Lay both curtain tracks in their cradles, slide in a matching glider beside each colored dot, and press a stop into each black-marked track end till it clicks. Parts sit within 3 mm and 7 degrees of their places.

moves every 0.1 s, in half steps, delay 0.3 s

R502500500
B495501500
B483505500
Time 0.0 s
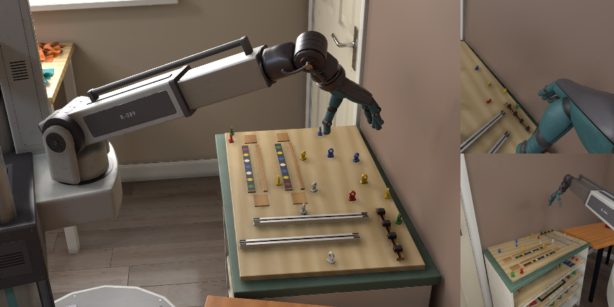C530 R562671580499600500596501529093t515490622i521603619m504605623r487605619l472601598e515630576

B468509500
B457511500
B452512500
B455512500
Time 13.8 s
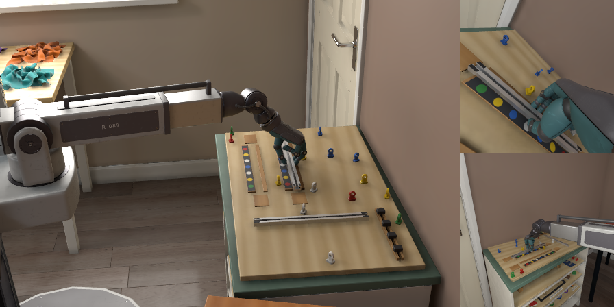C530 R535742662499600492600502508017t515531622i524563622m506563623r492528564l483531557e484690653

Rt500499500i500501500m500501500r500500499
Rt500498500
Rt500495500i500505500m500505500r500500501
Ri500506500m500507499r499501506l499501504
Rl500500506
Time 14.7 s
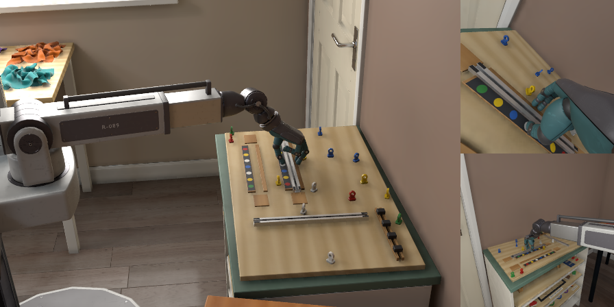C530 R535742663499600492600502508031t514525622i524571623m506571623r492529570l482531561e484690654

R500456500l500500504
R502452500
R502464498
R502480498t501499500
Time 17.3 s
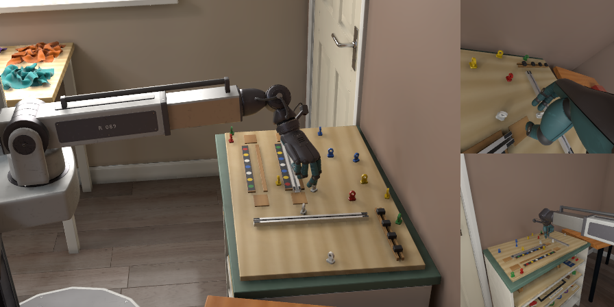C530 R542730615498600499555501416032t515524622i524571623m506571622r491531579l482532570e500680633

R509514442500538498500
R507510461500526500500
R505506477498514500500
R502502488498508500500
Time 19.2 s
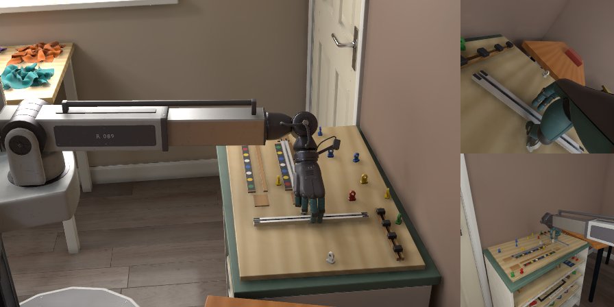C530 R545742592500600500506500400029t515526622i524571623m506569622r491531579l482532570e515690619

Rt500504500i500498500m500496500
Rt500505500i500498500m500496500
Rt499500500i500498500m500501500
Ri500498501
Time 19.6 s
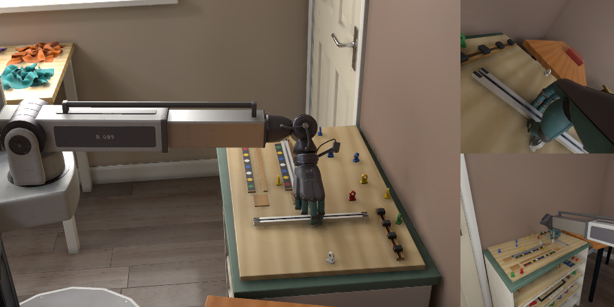C530 R545744592500600500506500400022t515529622i524568623m506564623r491531579l482532570e515692619

Ri500498501
Ri500496500
Ri500494499
Ri500497500
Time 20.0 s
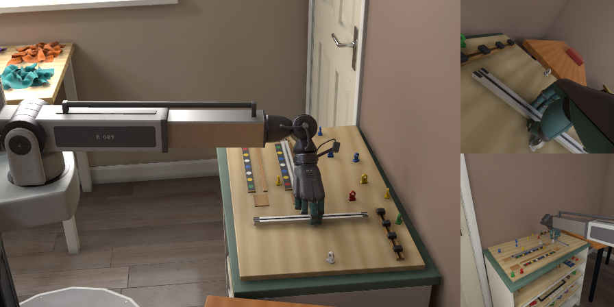C530 R545744592500600500506500400021t515529622i524565623m506565623r491531579l482532570e515691619

R500496500t500506498m500498499r500500499
R500488500t501511497i499496499m500496498r500499496l501500497
R502472500t501512496i499495499m500495498l502499496
R500460500i498494499r500499496
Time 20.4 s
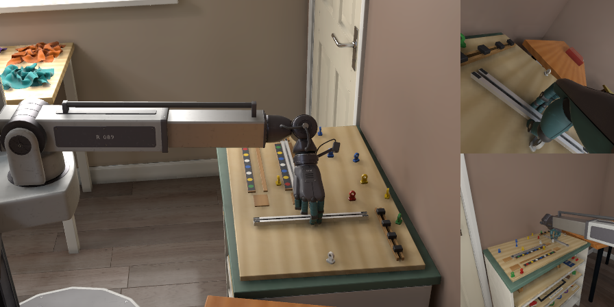C530 R545744592500600500506500400020t515529622i524562623m506565623r491531579l482532570e515692619

R497456504500496500500t501510497r500499496l501499496
R493458511500492500500r500499496l501499496
R489464524502484500500r500499496l501499496
R482468535502476502500r500499496l501500496
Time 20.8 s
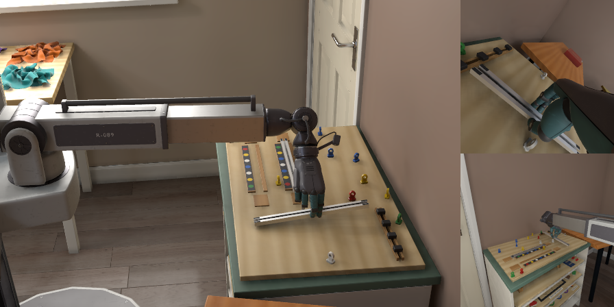C530 R545737592500600500506500400017t515531621i524563623m506564622r492530575l483531566e515687619

R476476545502470502500r500499496
R473484554502464502500t502510497r500499496l500500498
R471490556502462502500r500499496l500500498
R471494556502462502500
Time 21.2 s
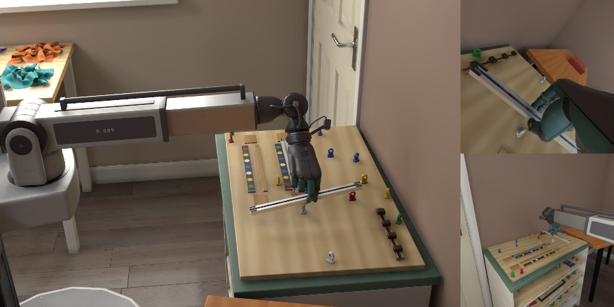C530 R542729598499600501521501402017t515531622i523562623m506564622r492529570l484530561e509680622

R471498558502462502500r500500496l500501499
R473500558502462502500
R473500558504462501500
R471500556502462504500
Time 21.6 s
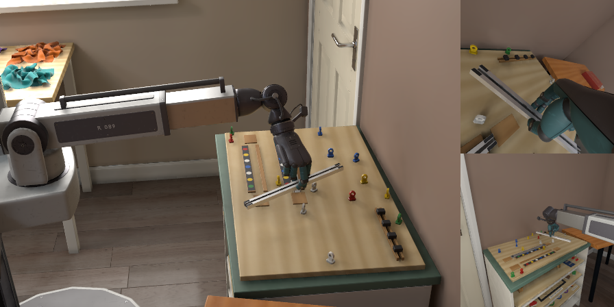C530 R535727611498600502548503412017t515531622i523562623m506563622r492528567l483530558e496677629

R471500556502462504500i500495499r500501498l501500500
R471500556502462502500
R473500556502462502500
R473500558502462504500
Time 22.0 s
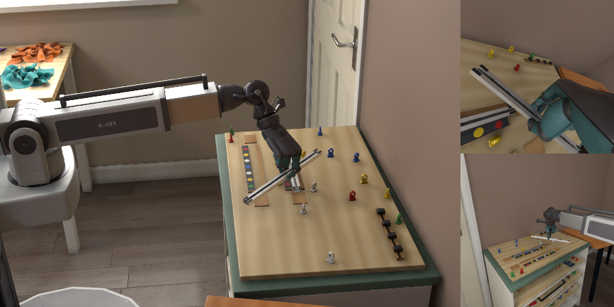C530 R528728624495600502571505430017t515531622i523562623m506563622r492528565l483531557e485677635

R473500556502462504500
R471500556502462504500
R471500556501462504500
R471500558501462504500
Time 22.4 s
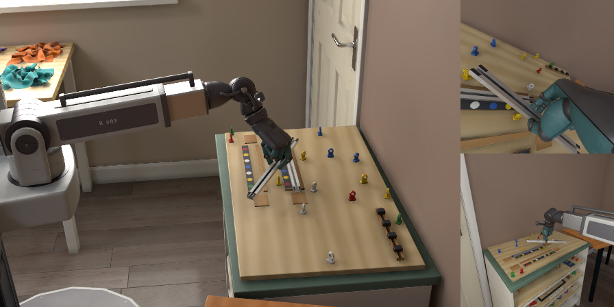C530 R522728637492600502589508454017t515531622i524562623m506563622r492529564l483531556e476677640

R473502558501462504500
R473506554500462502500
R474512550502466502500
R479514543502472504500
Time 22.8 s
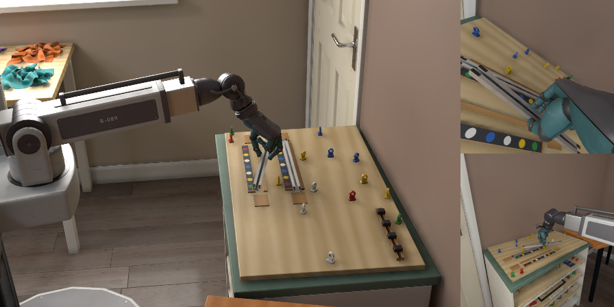C530 R515728649490599499598510482017t515531622i524562623m506563622r492529564l483531556e469676644

R486520532501478504500
R490524519500486502500
R495528509500494500500
R500530502500498500500
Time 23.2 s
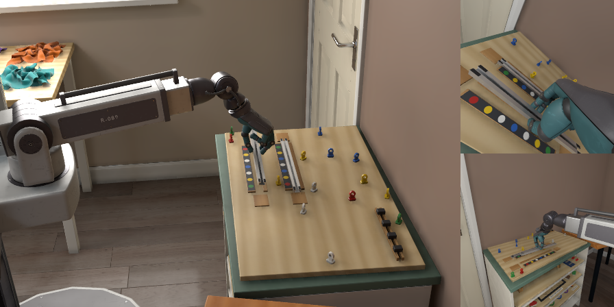C530 R510730660488599496599512507017t515531622i524562623m506563622r492529564l483531556e465678648

R502526500
R502518500
R502508500
hold
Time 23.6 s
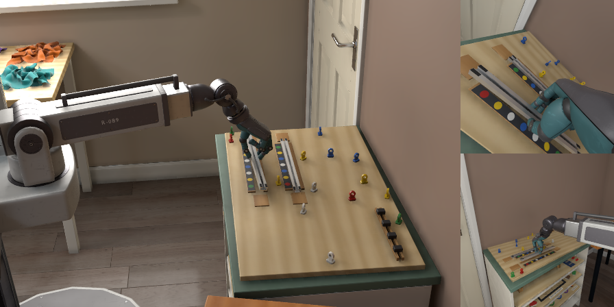C530 R508737662488599496599512511017t515531622i524562623m506563622r492529564l483531556e464683650

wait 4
R502502500498500500500
R502504500494502499500
R500506502490502497500
R500506502488502498500
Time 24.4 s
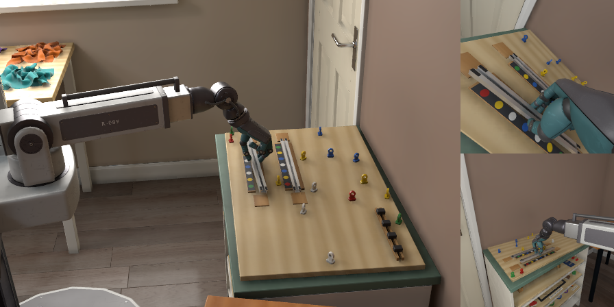C530 R508739662488599496599512511017t515531622i524562623m506563622r492529564l483531556e464685650

R500506502486504498500
R502506502486504498500
R502504502490504497500
R502502502494504499500
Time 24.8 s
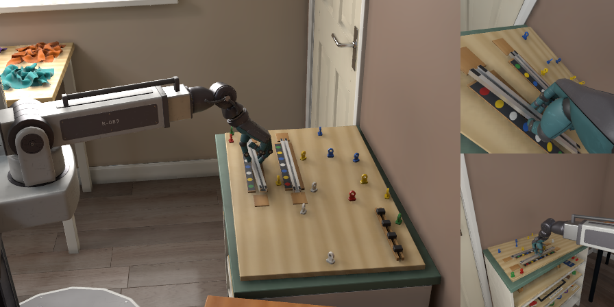C530 R508740662489599489599512509017t515531622i524562623m506563622r492529564l483531556e463686653

R504502501496508499500
R504502501498510500500
R504502499500508498500
R502502500499502496500
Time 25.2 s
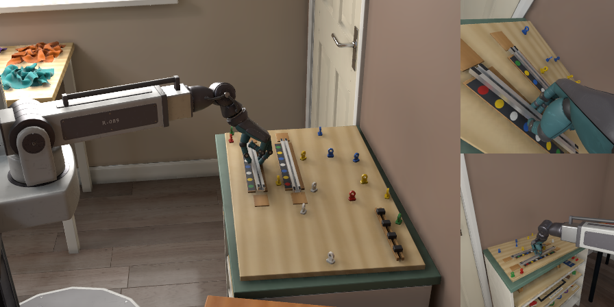C530 R509741662491598481599511505017t515531622i524562623m506563622r492529564l483531556e463687657

R498502500499498492500
R498502500501496490500t503510497m499495498
R498502500503496492500
R498502500501498492500
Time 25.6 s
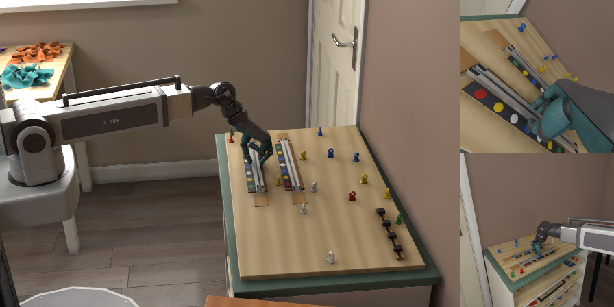C530 R509741662491598481600509500017t515531622i524562623m506564622r492529564l483531556e463688659

R499502504501498492500
R499502506503498494500
R501502504
R500502502504500499500
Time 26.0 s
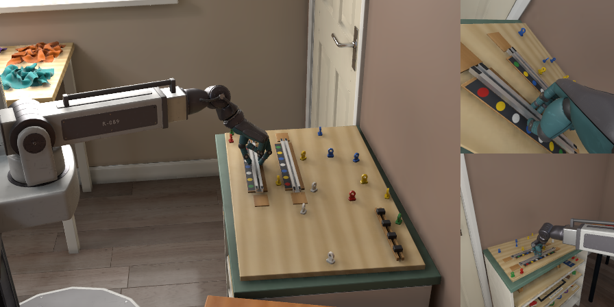C530 R509742663499598481600502502017t516531622i524562623m506563622r492529564l483531556e459690658

hold
hold
hold
Rt502505499i500497500m500498500
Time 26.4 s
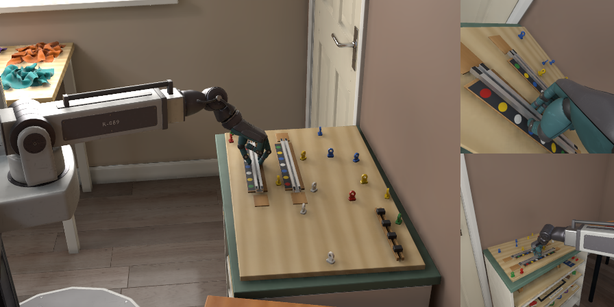C530 R509742664502599483600499503017t515531622i524562623m506563622r492529564l483531556e457691658

Rt501500500i501500500m501500500r500501500
R500504500t500499500i500501500m500501500r500500499
Rt500499500r500500499
Rt500498500i499501500m499501499r500499500
R502502500t501497500
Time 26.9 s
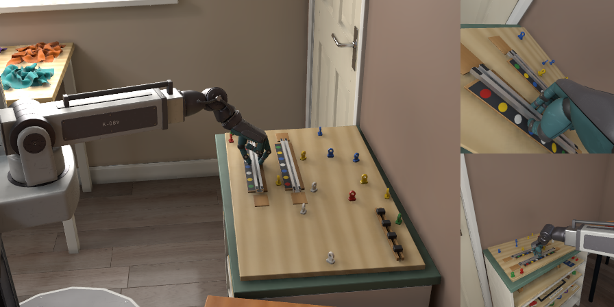C530 R509742664502599484600498503018t514531622i524563623m506564623r492529565l483531557e457691658

Rt501493500i500505500m500505500l500500501
Rt501491501i500509500m501505501r499501505l499500506
Rt501492501i500509499r499501506l500499507
Rt501493501i500505499l500501508
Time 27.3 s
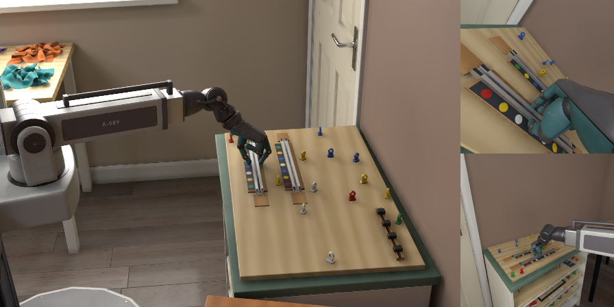C530 R508742664502599484600498503020t514530621i524564623m505565622r493529565l483531557e457691658

Ri500500499m500501500r500501503
Rt501495501i500498500r500501503l500501503
R500498498r500501503l500501502
R500486498r499501503l500501502
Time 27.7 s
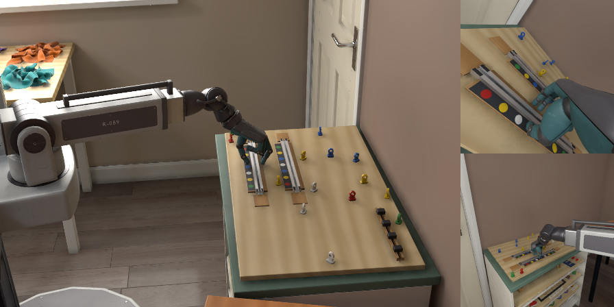C530 R509742664502599484600499503032t515524621i524573623m506570623r492529571l483530563e457691658

R502468500t500500501r499501503l500501502
R502448500t500503500l500501502
R502448498t500504499l500501502
R502462498t500503499r500500501l500500502
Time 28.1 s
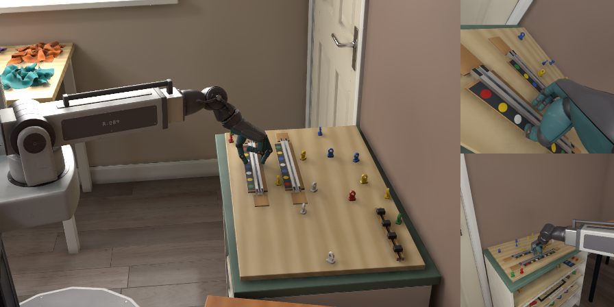C530 R508741664502599484600499503036t515520622i524571623m506571623r492531575l482532566e457689658

R502478500
R502492500
Rl500500502
hold
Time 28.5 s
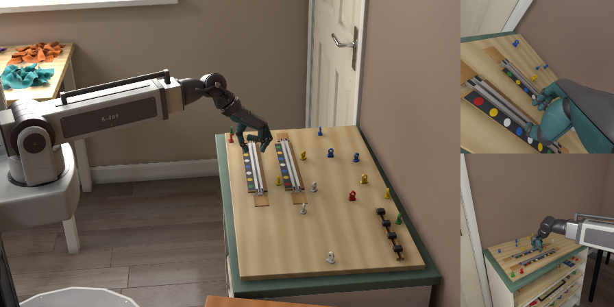C530 R508731664502599484600499503033t516523622i524571623m506571623r491531578l482532569e457681657

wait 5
R504500498
hold
R502500500
hold
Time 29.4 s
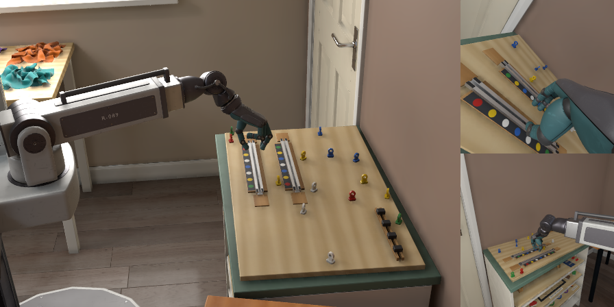C530 R508730664502599484600499503032t516524622i524571623m506571623r491532579l482532570e457680658

hold
Rt499497501i499505501m500497499
Rt499487502i497516500m499485492
Rt499475502i495525498m499473479
Rt500472499i495525495m500472470
Rt501479498i495517496m501483478
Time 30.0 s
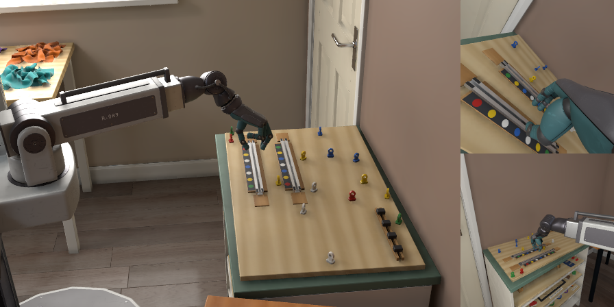C530 R509730664502599484600499503033t515523622i523573623m506570622r491532579l482532570e457680658

Rm501493486
Rt500496499m501497493
hold
Rt500502500i500499500
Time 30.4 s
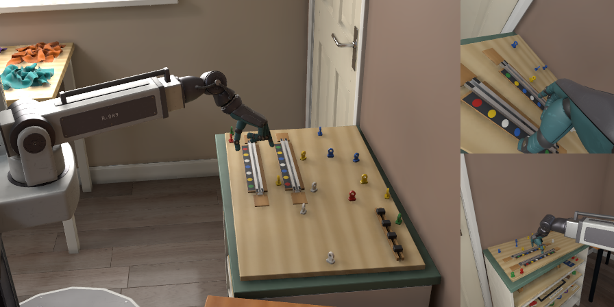C530 R509730664502599484600499503061t515494623i518601620m505539594r491532579l482532570e457680658

R504500499t500506500i499495501m500500499
R506500503t500509500i499492502
R511500507t500510500i500491503
R515500510502502500500t500509498i500491501
